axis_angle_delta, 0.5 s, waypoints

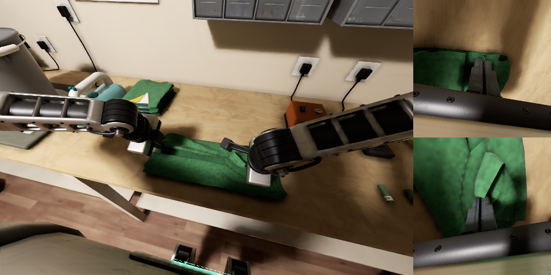R 360 -69 32, 37 0 -93, 93 0 37, 2. L 386 244 29, 37 0 -93, 93 0 37, 2. Base. Head 12 49. Camera 116 16 426, 64 14 -76, 21 -98 0

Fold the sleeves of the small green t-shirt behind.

right position: -0.7 0.0 -0.1; rotation: -0.01 1.00 0.00 2.4; gripper: 2.2
left position: -0.5 0.0 0.1; rotation: -0.03 1.00 0.00 2.9; gripper: 2.2
base: 0.0 0.0 0.0
head: 0.0 0.1
